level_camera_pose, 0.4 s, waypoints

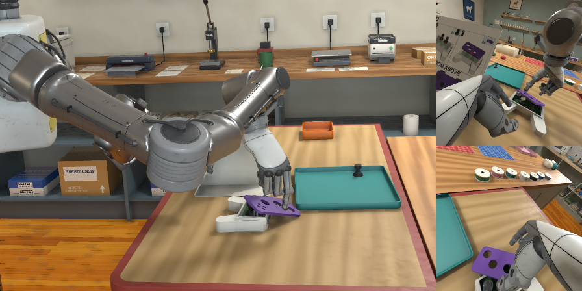R 96 483 1347, -1 94 34, 42 31 -85, 51, tips 11 4 134, 16 97 135, 7 47 80, -11 43 71. L -68 448 1429, 37 69 -62, -86 0 -51, 17, tips 15 -27 134, 16 -74 136, 7 -47 80, -11 -43 72. Base. Camera 553, -2 26 96, 100 6 0
R524621587499594534542531415051t500500500i500500500m500500500r500500500 L483612607537569438414500449017t500500500i500500500m500500500r500500500 B500500500

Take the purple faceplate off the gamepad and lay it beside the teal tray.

R523629589499594534542531415051m500499500r500500501 L483612607538568437414500448017t499500500
